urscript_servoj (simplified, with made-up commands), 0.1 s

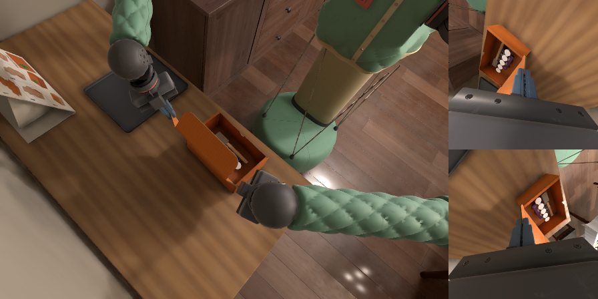R joints 100 46 -107 92 120 -75 -26, 816 -226 185, -21 35 -92, -87 37 34, 2. L joints 85 34 -85 86 107 -86 -20, 836 84 185, -25 -31 -92, 91 26 -33, 2. Torso joints 623. Base. Camera 1078 120 866, -38 -21 -90, -67 74 11
right: servoj([1.7444, 0.8083, -1.8748, 1.5971, 2.0983, -1.3116, -0.4616])
right: rq_move(251)
left: servoj([1.4750, 0.5997, -1.4751, 1.5058, 1.8762, -1.5093, -0.3560])
left: rq_move(251)
set_torso([0.623])
set_base([0.000, 0.000, 0.0000])

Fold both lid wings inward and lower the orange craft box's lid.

right: servoj([1.8059, 0.8253, -1.9342, 1.6772, 2.0411, -1.2326, -0.2634])
right: rq_move(255)
left: servoj([1.4976, 0.6268, -1.4950, 1.5867, 1.8151, -1.4512, -0.1611])
left: rq_move(255)
set_torso([0.621])
set_base([0.000, 0.000, -0.0003])
